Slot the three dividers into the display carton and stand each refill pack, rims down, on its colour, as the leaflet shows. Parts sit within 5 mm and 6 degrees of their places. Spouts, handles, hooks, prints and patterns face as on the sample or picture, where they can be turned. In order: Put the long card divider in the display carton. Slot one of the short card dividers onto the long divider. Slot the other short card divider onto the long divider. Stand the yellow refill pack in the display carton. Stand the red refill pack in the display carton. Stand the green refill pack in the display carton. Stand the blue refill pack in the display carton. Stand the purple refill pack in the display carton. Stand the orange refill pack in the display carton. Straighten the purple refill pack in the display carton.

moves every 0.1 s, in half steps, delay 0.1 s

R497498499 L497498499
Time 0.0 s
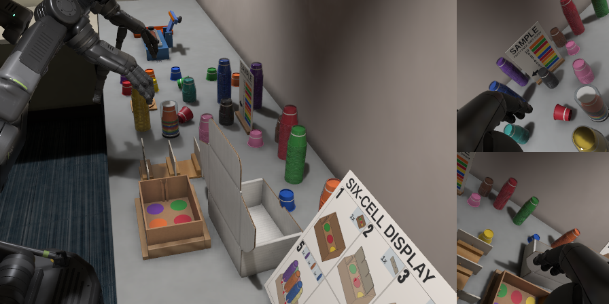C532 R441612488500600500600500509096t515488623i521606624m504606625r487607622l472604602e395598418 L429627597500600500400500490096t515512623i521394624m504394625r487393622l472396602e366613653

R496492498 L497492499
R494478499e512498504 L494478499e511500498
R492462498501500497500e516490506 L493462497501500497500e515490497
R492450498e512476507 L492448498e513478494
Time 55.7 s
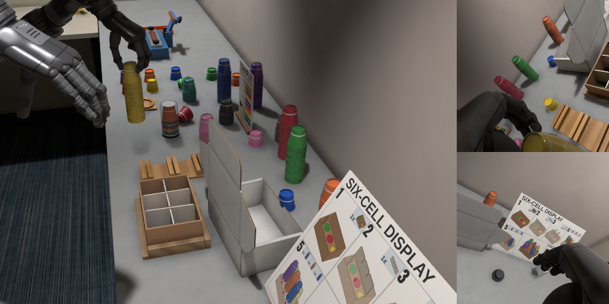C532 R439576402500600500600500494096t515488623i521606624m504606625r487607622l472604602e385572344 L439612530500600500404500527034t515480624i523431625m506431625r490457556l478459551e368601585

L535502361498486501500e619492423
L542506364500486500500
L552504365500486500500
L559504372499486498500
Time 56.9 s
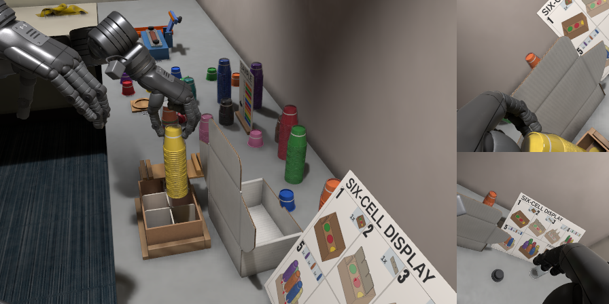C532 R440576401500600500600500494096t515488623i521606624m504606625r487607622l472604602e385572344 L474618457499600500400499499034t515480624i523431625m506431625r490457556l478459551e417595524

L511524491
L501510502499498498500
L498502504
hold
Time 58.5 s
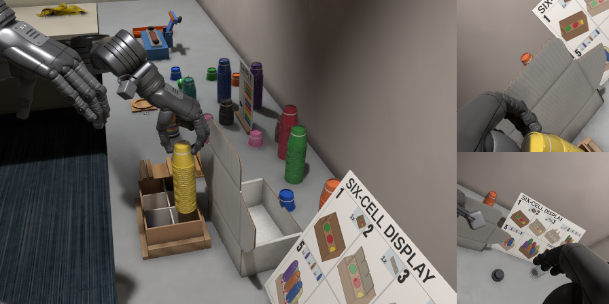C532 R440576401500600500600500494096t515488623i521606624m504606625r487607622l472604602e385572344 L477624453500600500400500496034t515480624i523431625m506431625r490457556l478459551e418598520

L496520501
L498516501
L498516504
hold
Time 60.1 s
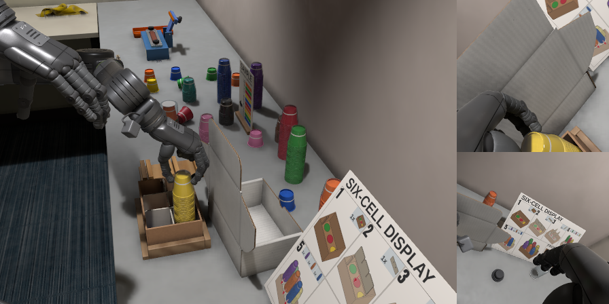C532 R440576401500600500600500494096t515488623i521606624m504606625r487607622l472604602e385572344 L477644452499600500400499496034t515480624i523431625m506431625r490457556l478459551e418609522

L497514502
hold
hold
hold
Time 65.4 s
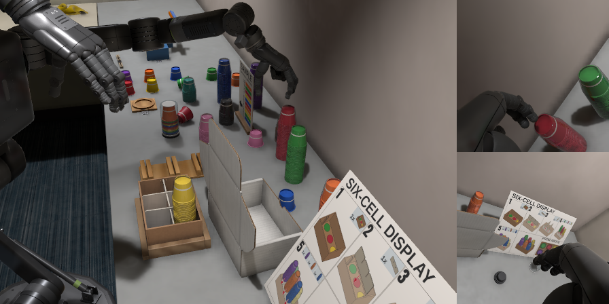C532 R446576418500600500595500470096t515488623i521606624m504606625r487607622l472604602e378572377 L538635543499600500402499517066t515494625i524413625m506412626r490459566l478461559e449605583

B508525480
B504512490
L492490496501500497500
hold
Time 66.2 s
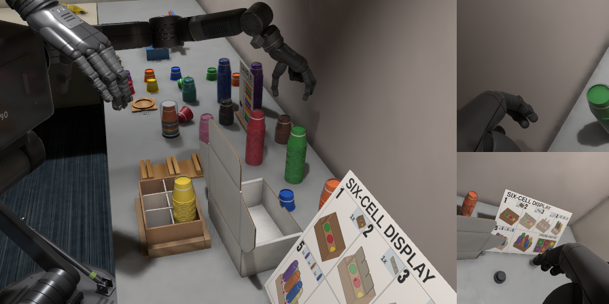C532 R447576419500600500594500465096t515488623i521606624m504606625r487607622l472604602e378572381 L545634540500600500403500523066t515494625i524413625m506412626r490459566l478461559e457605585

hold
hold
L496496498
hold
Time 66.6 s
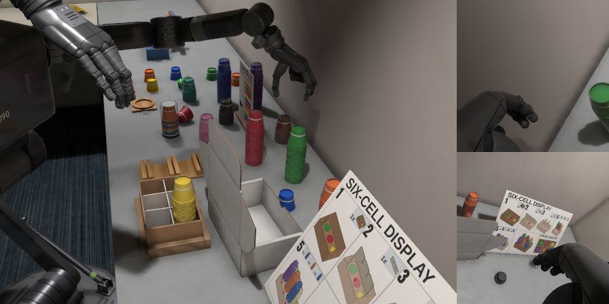C532 R447576420500600500594500465096t515488623i521606624m504606625r487607622l472604602e378572382 L546634540500600500403500523066t515494625i524413625m506412626r490459566l478461559e457605585

hold
L486498497
L468498492500502500500
L444496484500504500500
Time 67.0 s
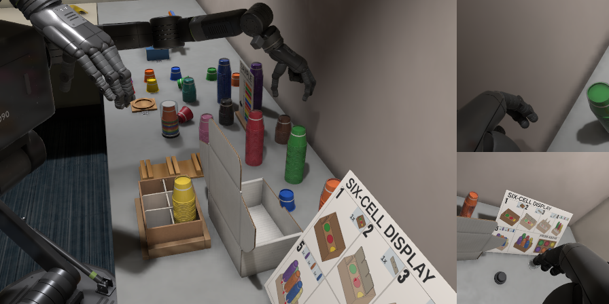C532 R447576420500600500594500465096t515488623i521606624m504606625r487607622l472604602e378572382 L544634540500600500403500523066t515494625i524413625m506412626r490459566l478461559e457605586

L423496479500506500500
L412496477500508500500
L413500478
L430500482499506503500
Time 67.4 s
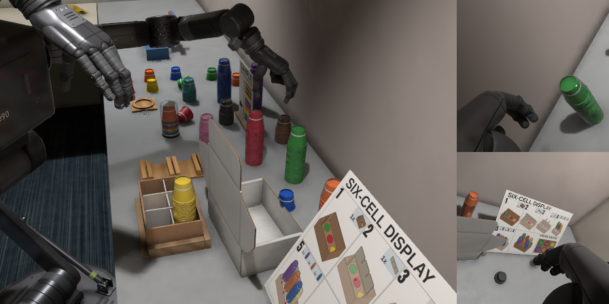C532 R447576420500600500594500465096t515488623i521606624m504606625r487607622l472604602e378572382 L528634535501600500404501527066t515494625i524413625m506412626r490459566l478461559e451608596

L451498484
L472498490
hold
hold
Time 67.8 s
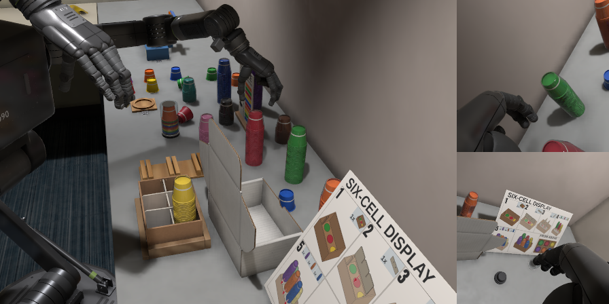C532 R447576420500600500594500465096t515488623i521606624m504606625r487607622l472604602e378572382 L521634533500600500404500529066t515494625i524413625m506412626r490459566l478461559e450608599

hold
hold
L497512499t500499500i500502500m500501500
L496530501501502497500t500495500i500506500m500505500
L497544502
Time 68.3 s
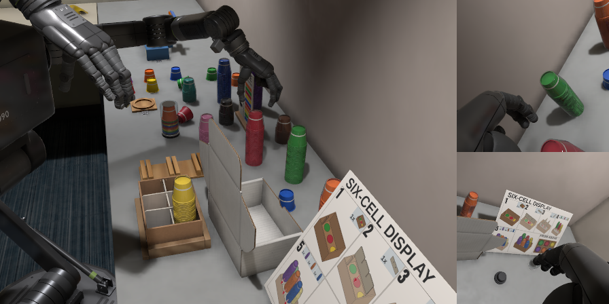C532 R447576420500600500594500465096t515488623i521606624m504606625r487607622l472604602e378572382 L521636533500600500404500529065t515493625i524414625m506413626r490459566l478461559e449608599

L497546502t500496500i500505500m500505500
L497538499t500496500i500505500m500505500e496508505
L497528499t500496500i500505500m500505500
L497516499t500496500i500505500m500505500
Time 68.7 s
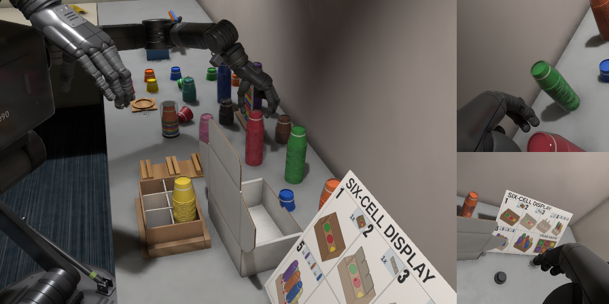C532 R447576420500600500594500465096t515488623i521606624m504606625r487607622l472604602e378572382 L521645533501600500404500529052t515488625i524421625m506420626r490459566l478461559e448611600

L497508499t500496500i500505500m500505500
Lt500496500i500505500m500506500
Lt500496500i500505500m500506500
Lt500496500i500505500m500506500
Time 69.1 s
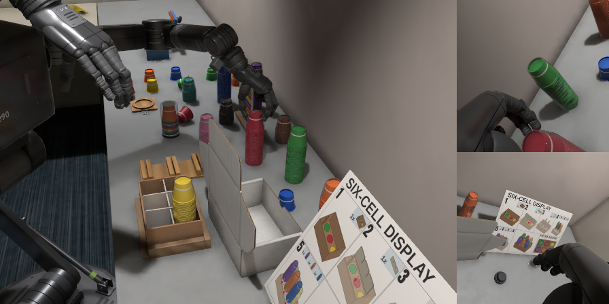C532 R447576420500600500594500465096t515488623i521606624m504606625r487607622l472604602e378572382 L521647533501600500404501529039t515482625i524428625m506428626r490459566l478461559e448612601

Lt500499500i501500500m500506500
Li500501500m500501500
Lt500494499i500502500m500502499
Lt500489498i499505499m500503498r500500497l501499498
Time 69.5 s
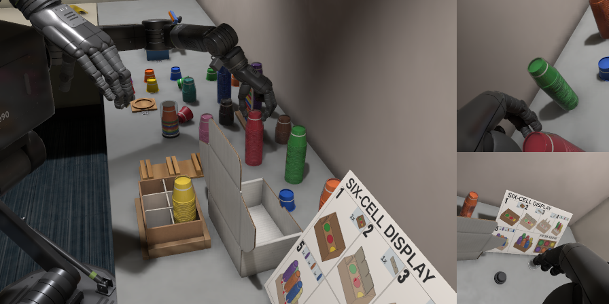C532 R447576420500600500594500465096t515488623i521606624m504606625r487607622l472604602e378572382 L521647533501600500404501529038t515483625i524429625m506430626r490459566l478461559e448612601

L497494499m500504498
L497488499i499505499m500505499r500500497l501499497
L497474499500498500500m500505499r500500497
L497458499l500500498
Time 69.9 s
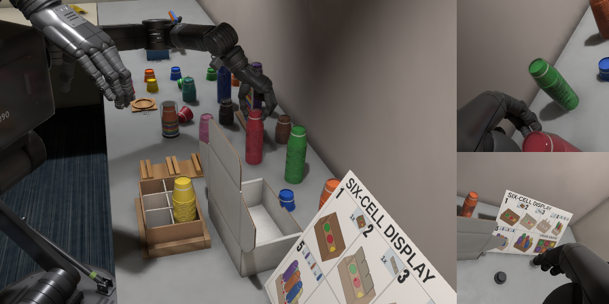C532 R447576420500600500594500465096t515488623i521606624m504606625r487607622l472604602e378572382 L521646533501600500404501529035t515480624i524430625m506431625r490459562l479460556e448612601

L496438498500492500500r500500497l500500498
L495420496500482500500
L485400488500470500500r500499497l500499498
L470390477500464500500e523454466
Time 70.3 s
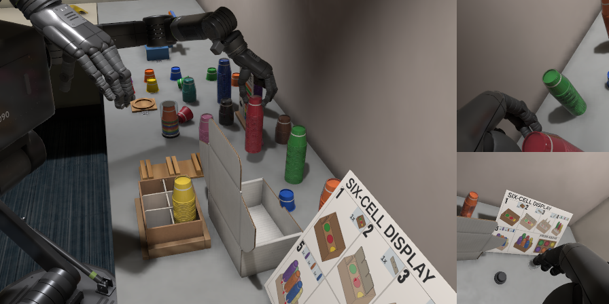C532 R447576420500600500594500465096t515488623i521606624m504606625r487607622l472604602e378572382 L520631533500600500402500518034t515480624i523431625m506431625r490459559l479460554e450607597

L446396459500462500500r500499498l500499498
L425418444500460500500
L407450429501460502500i500504499r499499498l500499498e527464443
L399478423501460502500e523450441
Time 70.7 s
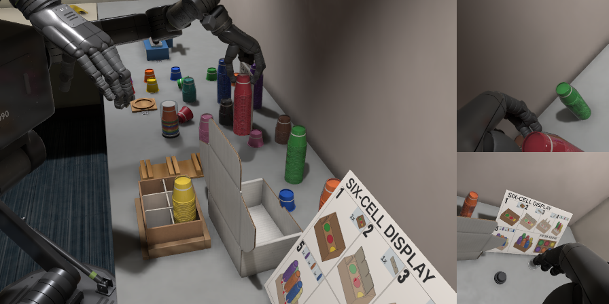C532 R447576420500600500594500465096t515488623i521606624m504606625r487607622l472604602e378572382 L507614523501600499400501491034t515480624i523431625m506431625r490458557l478459552e455598588

L396502420501460502500e517434443
L395514421501460502500e515422435
L394520419501460502500e508416422
L395520421501460502500e503416411
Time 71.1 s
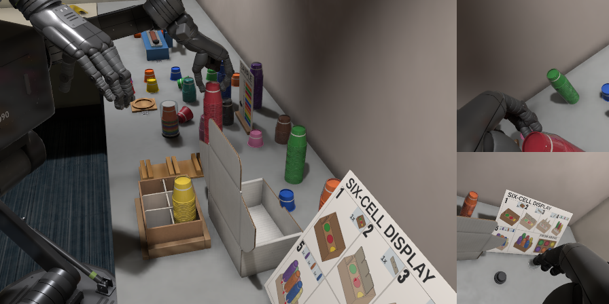C532 R447576420500600500594500465096t515488623i521606624m504606625r487607622l472604602e378572382 L487616507501600500406501465034t515480624i524431625m506431625r490458556l478458551e458584576

L399520416500460500500e493408392
L407522411500460500500e481408378
L426522400499460503500e470416361
L453518390499460503500e459432352
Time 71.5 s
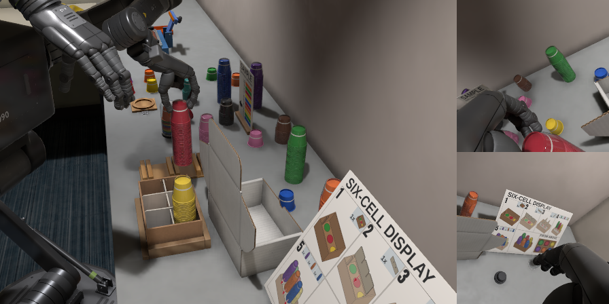C532 R447576420500600500594500465096t515488623i521606624m504606625r487607622l472604602e378572382 L469621489501600501419501441034t515480624i524431625m506431625r490458556l478458551e455566552

L484514393498462501500e454452362
L513510407499468498500e454470380
L531504434497476499500e466488412
L531500460498484501500
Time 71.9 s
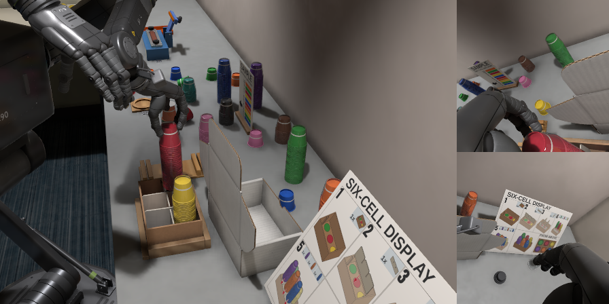C532 R447576419500600500594500465096t515488623i521606624m504606625r487607622l472604602e378572382 L469623472501600501433501425034t515480624i524431625m506431625r490458556l478458551e448560532

L521498481498490501500
L508498494
hold
hold
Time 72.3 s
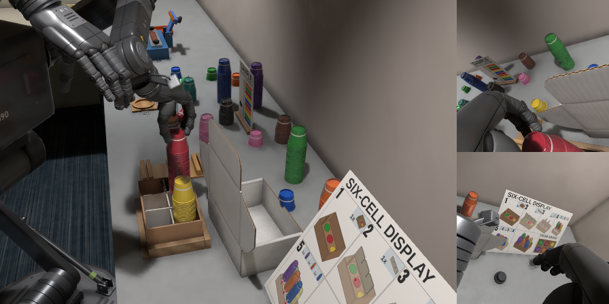C532 R447576420500600500594500465096t515488623i521606624m504606625r487607622l472604602e378572382 L473623468500600500438500421034t515480624i524431625m506431625r490458556l478458551e446561524

L498498501499500498500
hold
L499504503
L501512502
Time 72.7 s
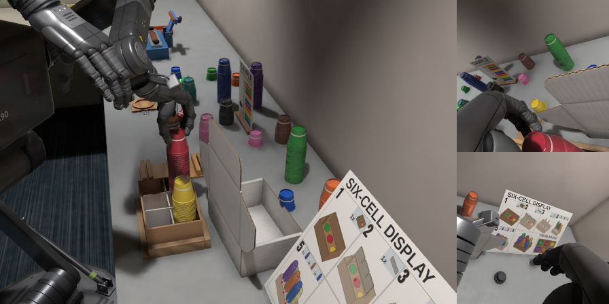C532 R447576420500600500594500465096t515488623i521606624m504606625r487607622l472604602e378572382 L473623467501600500438500421034t515480624i524431625m506431625r490458556l478458551e446561524

L501518502
L501520502
L499518503
L498518504
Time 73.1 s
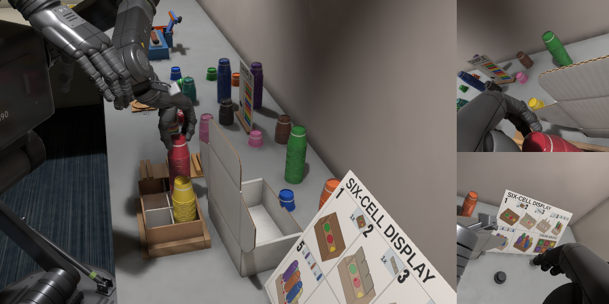C532 R447576420500600500594500465096t515488623i521606624m504606625r487607622l472604602e378572382 L473627467501600500438500421034t515480624i524431625m506431625r490458556l478458551e447563523

L498512504
hold
L499500503
hold
hold
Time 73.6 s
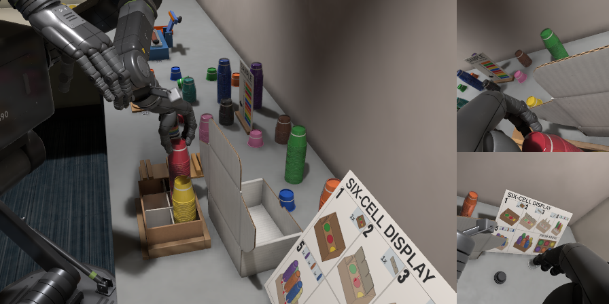C532 R447576420500600500594500465096t515488623i521606624m504606625r487607622l472604602e378572382 L473630467501600500438500421034t515480624i524431625m506431625r490458556l478458551e448564523

hold
hold
Lt501492499m499505498r500499500
L499498506
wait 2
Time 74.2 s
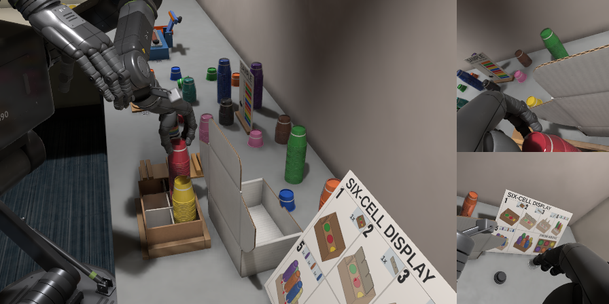C532 R447576420500600500594500465096t515488623i521606624m504606625r487607622l472604602e378572382 L473630468501600500438500421033t516480624i524431625m506432625r490457556l478458551e448564524

hold
L499516503
L499536503
L499556503e507522493
L499558503
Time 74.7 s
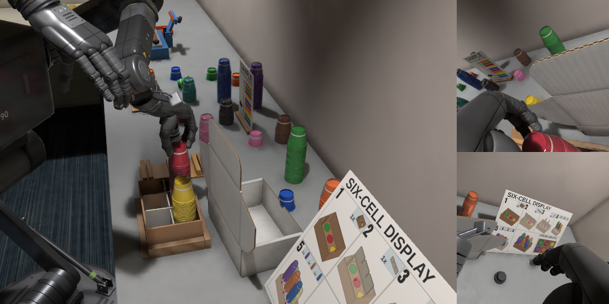C532 R447576420500600500594500465096t515488623i521606624m504606625r487607622l472604602e378572382 L474635468500600500438500421033t516480624i524431625m506432625r490457556l478458551e449567523

L498552504
L499538503
L499524503
L499514503
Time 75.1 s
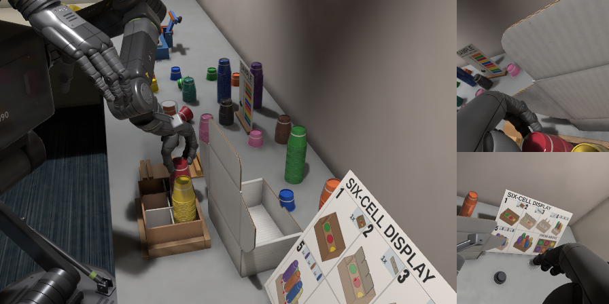C532 R447576420500600500594500465096t515488623i521606624m504606625r487607622l472604602e378572382 L474645468500600500438500421033t516480624i524431625m506432625r490457556l478458551e450571521

hold
hold
Lm500503499
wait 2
L499496503t500496500i500502500m500502500
L499492503t500501500i500501500m500501500
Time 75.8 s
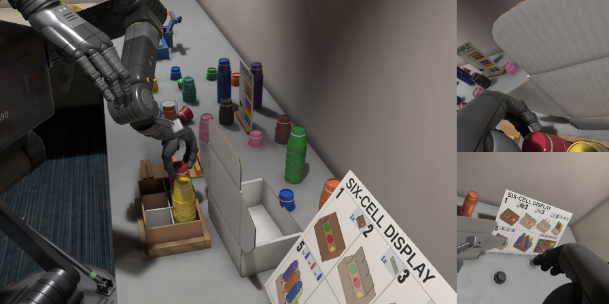C532 R447576420500600500594500465096t515488623i521606624m504606625r487607622l472604602e378572382 L474646468501600500438500421033t516480624i524431625m506432625r490457556l478458551e450571521

L499482503i500499500m500499500
L497466502t500501500i500498500m500498500
L498444504500506500500t500501500i500497500m500497500
L499422506500514500500t500502500i500497500m500497500
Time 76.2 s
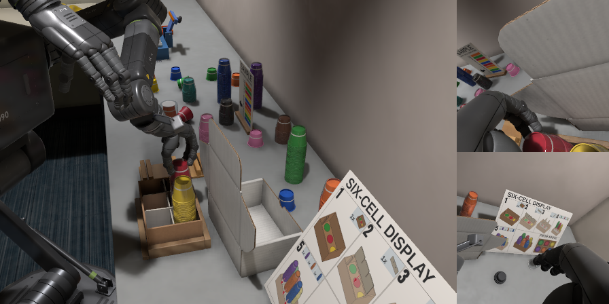C532 R447576420500600500594500465096t515488623i521606624m504606625r487607622l472604602e378572382 L474643468500600500438500421037t515482624i524430625m506430625r490457556l478458551e450570522

L504398514500524500500t500508500i500491500m500490500r500501502l500501501e485444539
L513386527500530500500t500512500i500486500m500485500r500502506l501502505e483436554
L529402555500534500500i500487500m500487500r500501504l500502504e493446584
L548434579500534500500t500505500r500503504l501501506e507468604
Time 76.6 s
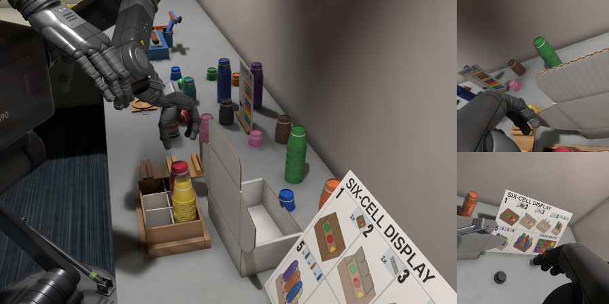C532 R447576420500600500594500465096t515488623i521606624m504606625r487607622l472604602e378572382 L475622471500600500426500433059t515491624i524417625m506417625r490459560l478460554e447557534

L574474590500534500500t500501500r500502504e516494612
L593504585500534500500l501501504e521514601
L606522573500536500500m501499500l500500502e524532587
L609526562499534498500r500499502l500500501e522536572
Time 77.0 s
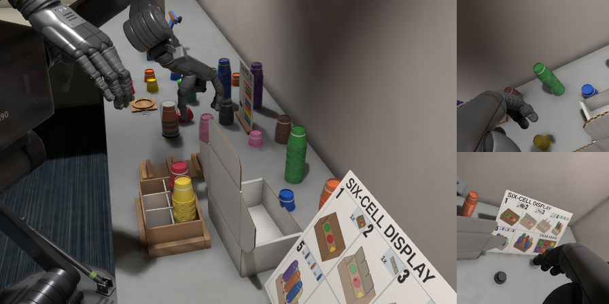C532 R447576420500600500594500465096t515488623i521606624m504606625r487607622l472604602e378572382 L491618487500600500412500453066t515494624i524413625m506413625r490461564l479461559e451559554

L614530556499534498500e521544560
L615530551499534498500e519544547
L617532550502536499500e518548538
L616530548501536497500e519548526
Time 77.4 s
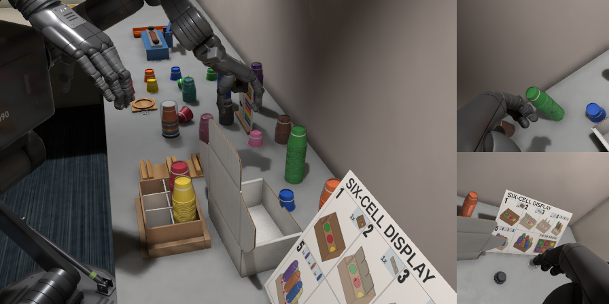C532 R447576420500600500594500465096t515488623i521606624m504606625r487607622l472604602e378572382 L510623497500600500404500472067t515494624i524412625m507412625r490460566l479461560e454565562

L618532547499534498500e518552517
L616530545499534498500
L601528541499530498500
L583520531499524498500
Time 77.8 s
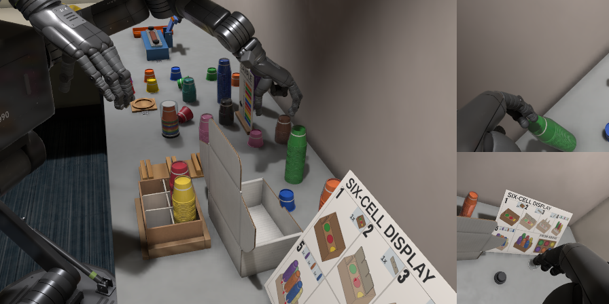C532 R447576420500600500594500465096t515488623i521606624m504606625r487607622l472604602e378572382 L534630506499600500400499495067t515494624i524412625m507412625r490460566l479461560e458575566

L558514522499516498500
L537508512499512498500
L516502506
L504500502
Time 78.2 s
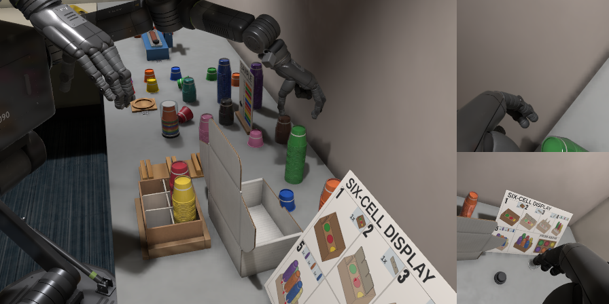C532 R447576420500600500594500465096t515488623i521606624m504606625r487607622l472604602e378572382 L548634512500600500400500510067t515494624i524412625m507412625r490460566l479461560e461583563

hold
hold
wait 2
L498496497
hold
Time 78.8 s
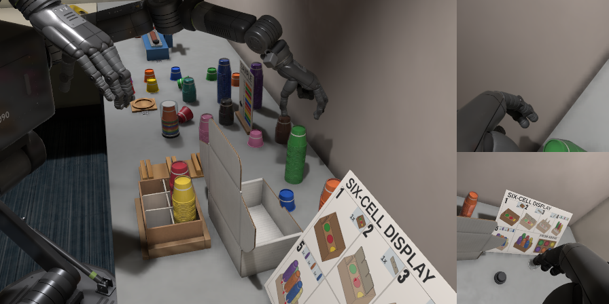C532 R447576420500600500594500465096t515488623i521606624m504606625r487607622l472604602e378572382 L548634512500600500400500510067t515494624i524412625m507412625r490460566l479461560e461583563

hold
hold
L496518501t500497500i500503500m500503500
L496536501t500495500i500505500m500505500
L497550502502500499500i500505500m500505500
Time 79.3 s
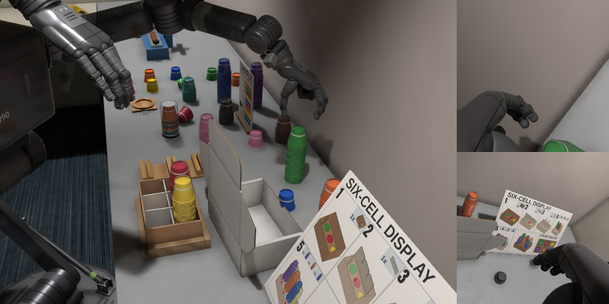C532 R447576420500600500594500465096t515488623i521606624m504606625r487607622l472604602e378572382 L548636511500600500400500510064t515492624i524414625m507414625r490460566l479461560e461585563

L498546501t500496500i500505500m500505500e503516498
L498540501t500496500i500505500m500505500e502512496
L497528499t500496500i500505500m500505500
L496516501t500496500i500505500m500505500
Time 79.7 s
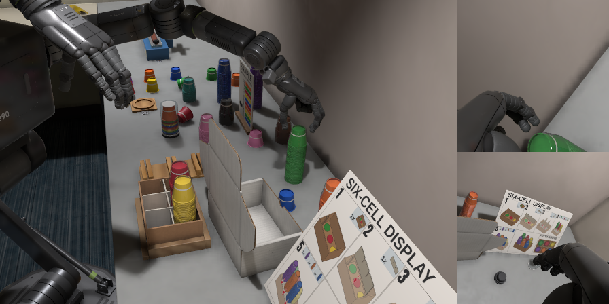C532 R447576420500600500594500465096t515488623i521606624m504606625r487607622l472604602e378572381 L548645511500600500400500510051t515487624i524421625m507421625r490460566l479461560e461587563

L497506499t500496500i500505500m500505500
L498500501t500496500i500505500m500505500
L498498501t500496500i500505500m500505500
Lt500496500i500505500m500505500
